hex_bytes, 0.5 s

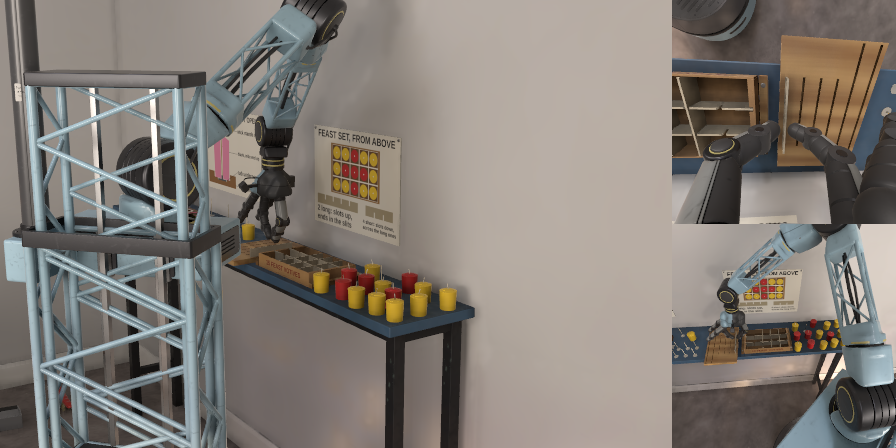R -172 536 2321, -3 100 5, -56 -6 83, 9, tips 0 -17 176, 30 125 157, 0 15 178, -30 124 157. Camera 609, 0 22 98, 100 0 0

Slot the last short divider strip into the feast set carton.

806821805800800800F09800800800800800800800800800800800800
